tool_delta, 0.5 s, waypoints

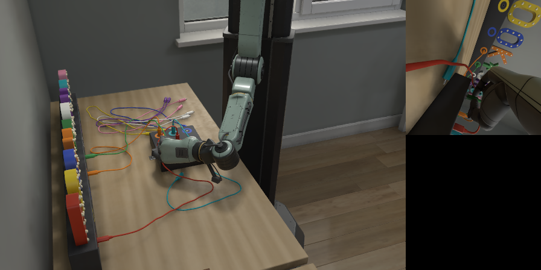R -127 764 1140, -32 28 91, -95 -5 -32, 0, tips 20 45 128, 24 71 131, 8 54 76, -13 52 67. Base. Camera 840, 0 53 85, 100 1 0

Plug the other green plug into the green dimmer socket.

R503500502500500500500t505518490i504482490m500500500r500500500 B500500500
